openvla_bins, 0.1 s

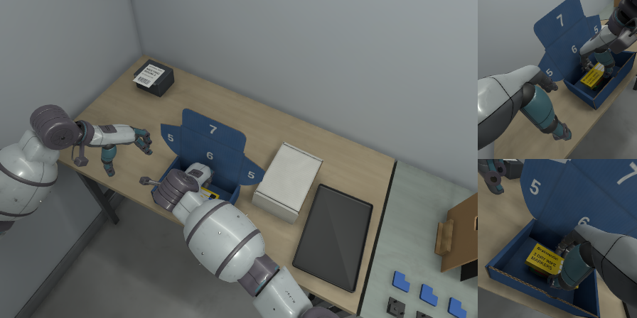R -137 105 1012, -8 55 83, 45 -73 52, 52, tips 22 20 153, 30 93 155, 6 93 154. L -332 2 953, -1 57 82, -74 55 -39, 108, tips 21 6 153, 29 -120 156, 5 -126 154. Base. Camera 987, 8 -54 -84

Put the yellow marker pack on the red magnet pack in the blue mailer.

128 125 123 128 128 128 114 128 128 128 128 128 128 128 128 128 128 124 129 125 130 117 198 128 125 128 128 129 128 128 131 128 128 128 128
